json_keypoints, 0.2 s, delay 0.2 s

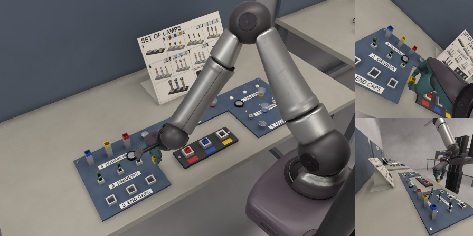R 494 193 96, 1 0 -100, 99 -17 1, 7, tips 15 31 124, 15 62 125, 7 45 63, -11 42 56, -22 42 51. Camera -89 574 962, 55 -46 -70, -67 -75 -3
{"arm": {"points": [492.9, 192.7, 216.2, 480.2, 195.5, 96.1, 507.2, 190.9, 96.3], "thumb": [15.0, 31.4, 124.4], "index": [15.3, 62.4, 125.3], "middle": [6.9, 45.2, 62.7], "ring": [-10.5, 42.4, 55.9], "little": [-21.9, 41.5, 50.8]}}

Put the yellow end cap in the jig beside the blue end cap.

{"arm": {"points": [477.6, 69.6, 213.9, 468.5, 71.7, 93.9, 488.2, 68.3, 93.9], "thumb": [15.3, 40.0, 121.9], "index": [16.2, 53.9, 123.0], "middle": [6.8, 45.2, 62.7], "ring": [-10.8, 42.7, 55.5], "little": [-21.4, 41.5, 50.7]}}
